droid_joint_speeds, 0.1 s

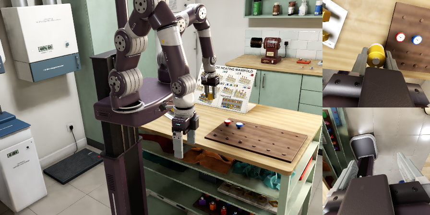R joints 13 19 11 132 0 18 -13, 330 -248 269, 0 0 -100, 0 -100 0, 94. L joints 70 11 52 102 -1 11 10, 166 483 191, 2 8 -100, 98 -20 1, 39. Torso joints 904. Base. Camera 693 -1024 759, -46 81 -37, 88 48 -6

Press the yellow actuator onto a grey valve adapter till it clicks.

[0.00, 0.00, 0.00, 0.00, 0.00, 0.00, 0.00, 0.00, 0.77, -0.12, -0.09, 0.13, 0.13, 0.06, -0.32, 0.69, 0.000, 0.000, 0.000, 0.00]
